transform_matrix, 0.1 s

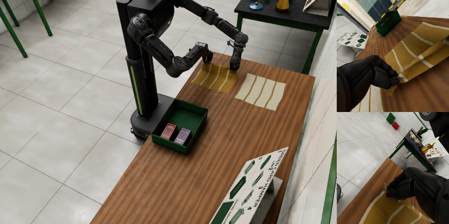R 358 119 851, 1 0 -100, 6 100 0, 0, tips 13 30 106, 19 43 106, 3 41 107, -11 38 103, -23 40 92. L 553 112 851, 0 0 -100, -5 100 0, 0, tips 14 -31 105, 19 -42 105, 4 -41 106, -11 -39 102, -23 -40 92. Base. Camera 902 -1317 2075, -35 56 -75, 89 46 -7
right matrix: -0.998 0.059 0.007 0.358 0.059 0.998 0.003 0.119 -0.007 0.004 -1.000 0.851; gripper: 0.000; thumb: 0.013 0.030 0.106; index: 0.019 0.043 0.106; middle: 0.003 0.041 0.107; ring: -0.011 0.038 0.103; little: -0.023 0.040 0.092
left matrix: -0.999 -0.048 -0.001 0.553 -0.048 0.999 -0.002 0.112 0.001 -0.002 -1.000 0.851; gripper: 0.000; thumb: 0.014 -0.031 0.105; index: 0.019 -0.042 0.105; middle: 0.004 -0.041 0.106; ring: -0.011 -0.039 0.102; little: -0.023 -0.040 0.092
base: 0.000 0.000 0.000

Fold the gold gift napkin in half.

right matrix: -0.998 0.059 0.003 0.358 0.059 0.998 0.001 0.098 -0.003 0.002 -1.000 0.868; thumb: 0.013 0.048 0.100; index: 0.017 0.035 0.103; middle: 0.004 0.036 0.104; little: -0.023 0.041 0.092
left matrix: -0.999 -0.047 -0.003 0.553 -0.047 0.999 -0.004 0.091 0.003 -0.004 -1.000 0.868; thumb: 0.014 -0.043 0.101; index: 0.017 -0.034 0.102; middle: 0.004 -0.037 0.104; ring: -0.011 -0.038 0.102
